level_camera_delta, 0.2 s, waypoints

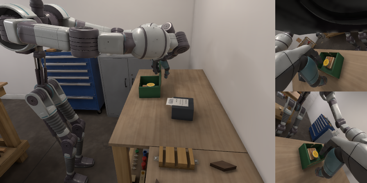R 124 380 982, 8 97 24, -63 -14 76, 54, tips 22 21 153, 30 95 155, 6 96 154. L 134 380 1207, 6 97 -24, 70 13 70, 54, tips 21 -21 153, 30 -95 154, 6 -95 154. Base. Camera 559, -3 45 89, 100 6 0

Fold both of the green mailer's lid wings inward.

R489500499501534499487t500510499i500494500m500497500 L489500502500465499492t500496500i500503500m500503500 B500500500
